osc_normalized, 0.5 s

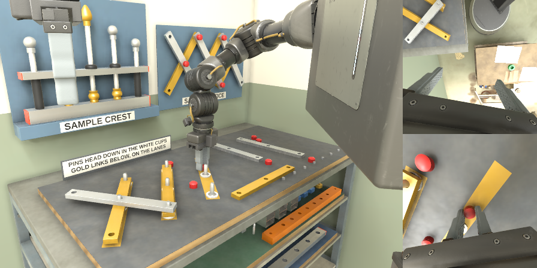R 382 -455 36, 0 0 -100, -49 -87 0, 23. L 483 108 377, 0 0 -100, -54 84 0, 110. Camera 265 456 433, 13 -95 -30, -99 -14 1

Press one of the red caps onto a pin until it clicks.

[0.021, 0.146, 0.309, 0.000, 0.000, 0.000, 1.00, 0.000, 0.000, 0.000, 0.000, 0.000, 0.000, -1.00]
